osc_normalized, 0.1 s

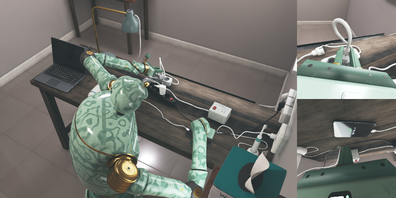R 547 64 907, 36 45 -82, -78 62 -1, 0. L 387 611 927, 81 37 -47, 41 -91 0, 20. Base. Camera 145 -786 2029, 8 71 -70, 99 -13 -2

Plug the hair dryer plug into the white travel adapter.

[0.000, 0.000, 0.000, 0.000, 0.000, 0.000, 1.00, 0.000, 0.004, 0.000, 0.003, 0.004, -0.003, 0.99, 0.000, 0.000, 0.000]
